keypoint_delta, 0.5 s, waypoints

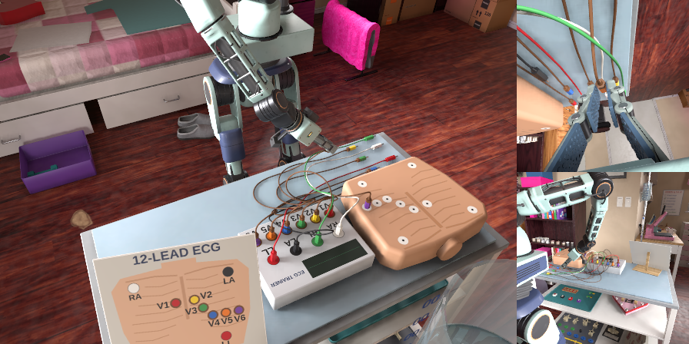R 208 778 926, 64 71 29, -47 6 88, 13. Base. Camera 860, 0 69 72, 100 0 0

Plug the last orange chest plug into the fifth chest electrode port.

R541409478436545492441545465 B500500500
